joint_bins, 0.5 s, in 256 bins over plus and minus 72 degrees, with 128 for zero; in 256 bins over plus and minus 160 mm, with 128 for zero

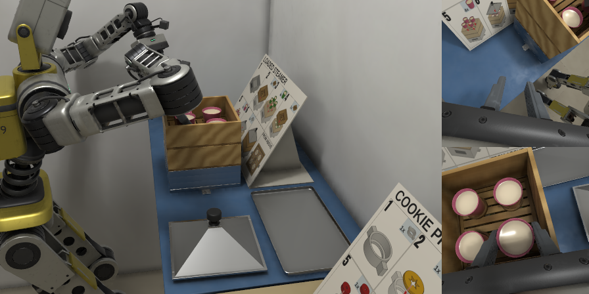R joints 111 33 -92 129 -101 96 107, 396 -101 194, 52 -12 -85, -22 -98 0, 55. L joints 68 60 -38 115 -81 95 -9, 418 209 228, 23 -43 -87, -89 -46 -1, 34. Torso joints 388. Base. Camera 41 -1217 703, 34 83 -45, 93 -38 0

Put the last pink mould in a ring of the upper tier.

124 128 124 130 122 126 131 122 128 128 128 128 128 128 128 78 128 128 128 128
